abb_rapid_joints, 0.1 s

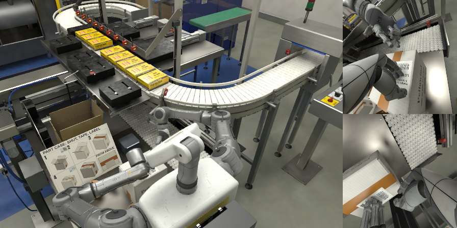R joints 55 56 -60 78 -75 99 -76, 522 -207 266, -51 74 -45, -14 -58 -80, 8, tips 16 33 134, 16 68 135, 7 47 80, -11 44 71. L joints 57 26 -75 120 36 -78 53, 485 -88 224, -5 11 -99, -64 76 11, 38, tips 14 -23 134, 25 -75 135, 6 -78 135, -12 -80 131. Torso joints 760. Base. Camera -325 355 1362, 62 -47 -62, -60 -80 1
T_ROB_R: MoveAbsJ [54.9,55.8,-60.1,78.1,-75.1,99.2,-75.6], vmax, fine, tool0;
T_ROB_R: g_MoveTo 7.8;
T_ROB_R: Set_thumb [15.7,33.5,134.4];
T_ROB_R: Set_index [16.4,67.8,135.4];
T_ROB_R: Set_middle [7.1,47.1,80.0];
T_ROB_R: Set_ring [-10.9,43.5,71.1];
T_ROB_L: MoveAbsJ [57.3,25.6,-75.5,120.5,35.6,-78.4,52.6], vmax, fine, tool0;
T_ROB_L: g_MoveTo 37.7;
T_ROB_L: Set_thumb [14.0,-22.8,134.0];
T_ROB_L: Set_index [24.8,-75.2,135.1];
T_ROB_L: Set_middle [6.5,-78.1,135.2];
T_ROB_L: Set_ring [-11.6,-79.5,131.1];
Set_torso [759.8];
Set_base [0.0,0.0,0.0];

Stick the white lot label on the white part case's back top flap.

T_ROB_R: MoveAbsJ [52.7,62.5,-57.4,82.8,-71.9,98.7,-72.3], vmax, fine, tool0;
T_ROB_R: g_MoveTo 21.7;
T_ROB_R: Set_thumb [14.2,22.8,134.4];
T_ROB_R: Set_index [16.5,78.5,135.4];
T_ROB_R: Set_middle [7.0,47.2,80.1];
T_ROB_R: Set_ring [-10.8,43.6,70.4];
T_ROB_L: MoveAbsJ [58.8,22.1,-75.6,115.6,36.6,-78.0,51.9], vmax, fine, tool0;
T_ROB_L: g_MoveTo 44.7;
T_ROB_L: Set_thumb [13.8,-22.2,133.8];
T_ROB_L: Set_index [26.7,-88.7,136.9];
T_ROB_L: Set_middle [6.5,-79.1,135.5];
